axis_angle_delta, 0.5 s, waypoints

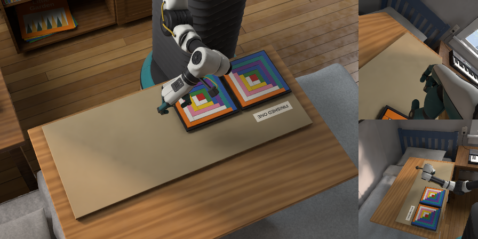R 500 -481 136, 3 0 -100, -15 -99 0, 28, tips 16 17 106, 16 77 107, 6 43 74, -10 40 66, -22 40 59. Base. Camera 1207 -1008 1563, -40 31 -86, 55 83 4

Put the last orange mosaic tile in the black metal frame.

done
